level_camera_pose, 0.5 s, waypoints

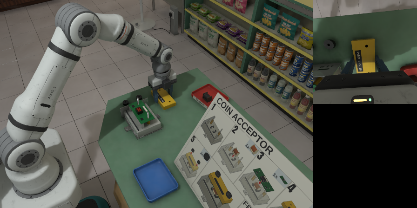R 0 790 870, 1 100 0, 88 0 47, 58. Base. Camera 807, -3 69 72, 100 4 0
R500698468501600500588500547058 B500500500

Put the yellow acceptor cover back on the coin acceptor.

R500690468500600500588500547047
